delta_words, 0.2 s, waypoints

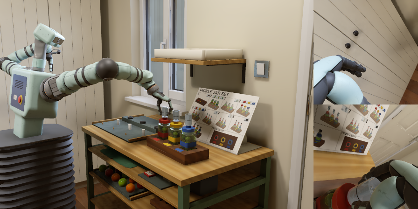R 38 347 1543, 2 100 -1, 95 -2 -33, 23, tips 12 22 104, 21 58 106, 4 57 105. L -725 180 2167, 0 100 -1, 26 -1 -97, 81, tips 13 10 103, 18 -89 104, 3 -90 105. Base. Camera 525, 0 19 98, 100 1 0

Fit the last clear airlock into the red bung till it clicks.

R right 1 down 1 near 1 tipaway 0 close 11t501503499i500499499m500499500 L right 0 tipaway 0 B500500500
